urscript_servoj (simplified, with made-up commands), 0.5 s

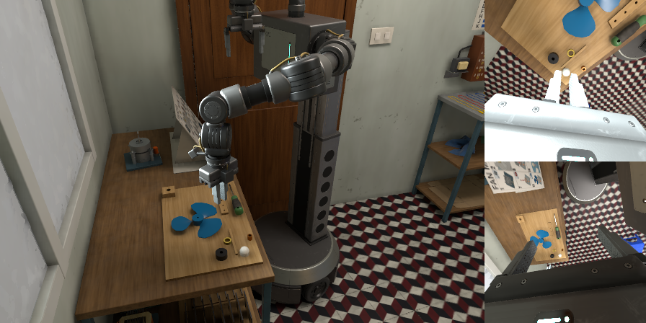R joints 145 -2 -92 108 -62 50 137, 310 47 534, -1 -1 -100, -97 24 1, 110. L joints 97 36 -115 75 -71 11 -125, 599 367 207, 0 0 -100, -96 -27 0, 16. Torso joints 849. Base. Camera 972 1125 842, -44 -74 -52, -85 52 -2
right: servoj([2.5232, -0.0424, -1.5986, 1.8925, -1.0823, 0.8680, 2.3912])
right: rq_move(0)
left: servoj([1.6917, 0.6304, -2.0060, 1.3107, -1.2404, 0.1865, -2.1819])
left: rq_move(218)
set_torso([0.849])
set_base([0.000, 0.000, 0.0000])

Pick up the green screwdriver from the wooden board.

right: servoj([2.5215, -0.0372, -1.5983, 1.8982, -1.0820, 0.8659, 2.3921])
left: servoj([1.6922, 0.6237, -2.0053, 1.3080, -1.2430, 0.1871, -2.1784])
set_base([0.001, 0.000, 0.0620])
